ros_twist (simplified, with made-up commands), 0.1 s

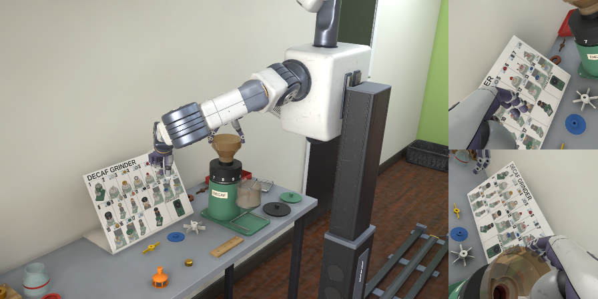R 445 -18 333, 0 0 -100, 77 64 0, 96, tips 15 -18 119, 21 111 121, 4 110 123, -12 107 121, -28 103 103. L 442 318 293, 0 0 -100, -82 58 0, 67, tips 15 -6 125, 24 -87 126, 6 -88 126, -10 -41 66, -22 -39 60. Base. Camera -642 1353 961, 58 -73 -36, -77 -63 3

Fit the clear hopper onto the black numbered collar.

right_twist: {linear: {x: 0.000, y: 0.000, z: 0.000}, angular: {x: 0.00, y: 0.00, z: 0.00}}
right_gripper: {position: 0.096}
right_thumb: {thumb_x: 0.030, thumb_y: -0.030, thumb_z: -0.010}
right_index: {index_x: 0.010, index_y: 0.060, index_z: -0.010}
right_middle: {middle_x: 0.000, middle_y: 0.020, middle_z: 0.010}
right_ring: {ring_x: 0.000, ring_y: 0.020, ring_z: 0.000}
right_little: {little_x: 0.000, little_y: 0.000, little_z: 0.000}
left_twist: {linear: {x: -0.070, y: 0.080, z: -0.081}, angular: {x: 0.00, y: 0.00, z: -0.52}}
left_gripper: {position: 0.045}
left_thumb: {thumb_x: 0.000, thumb_y: 0.000, thumb_z: 0.000}
left_index: {index_x: 0.000, index_y: 0.000, index_z: 0.000}
left_middle: {middle_x: 0.000, middle_y: 0.000, middle_z: 0.000}
left_ring: {ring_x: 0.000, ring_y: 0.000, ring_z: 0.000}
left_little: {little_x: 0.000, little_y: 0.000, little_z: 0.000}
cmd_vel: {linear: {x: 0.000, y: 0.000}, angular: {z: 0.00}}
